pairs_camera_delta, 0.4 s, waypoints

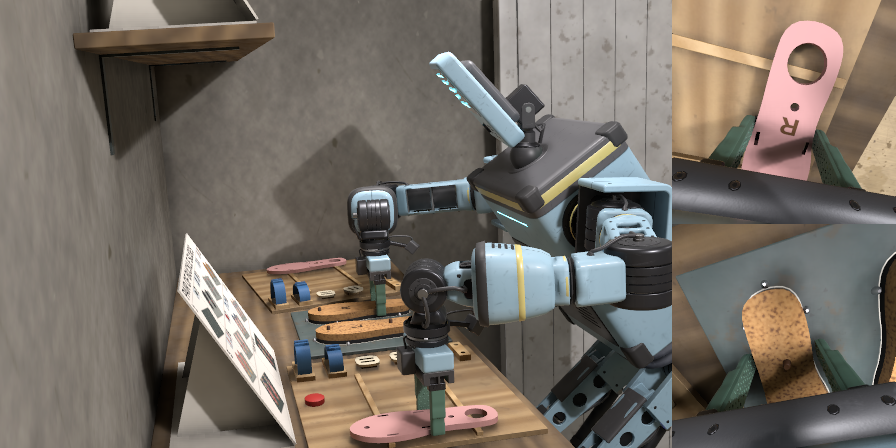R 96 184 1771, 6 98 20, 11 19 -98, 69. L 145 295 1198, 6 98 19, 17 18 -97, 66. Base. Camera 559, -6 -98 -19

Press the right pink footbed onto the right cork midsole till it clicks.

R: position x=-2 y=-22 z=-2 | L: position x=-2 y=-19 z=+7 grip=-10 | base forward=+0 left=+0 turn_left=+0.0
